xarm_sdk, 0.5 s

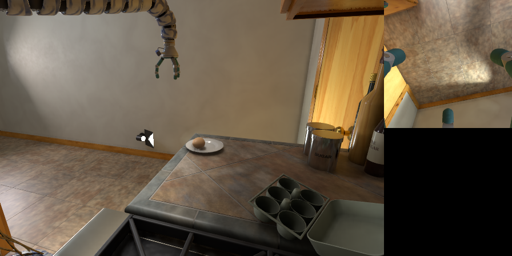R 914 77 227, -1 0 -100, 0 100 0, 119, tips 0 -68 146, 58 34 147, -58 34 147. Camera 482 -1030 318, 43 85 -31, 89 -45 -1
arm.set_servo_cartesian([914.1, 77.3, 227.0, 179.9, -0.3, -180.0])
arm.set_gripper_position(712)
arm.move_thumb(0.0, -67.6, 146.4)
arm.move_index(58.4, 33.8, 146.6)
arm.move_middle(-58.4, 33.8, 146.6)

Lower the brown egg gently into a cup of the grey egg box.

arm.set_servo_cartesian([937.8, -28.8, 203.7, 180.0, -0.1, -180.0])
arm.set_gripper_position(498)
arm.move_thumb(0.0, -54.4, 146.5)
arm.move_index(39.1, 22.5, 146.6)
arm.move_middle(-39.1, 22.6, 146.6)
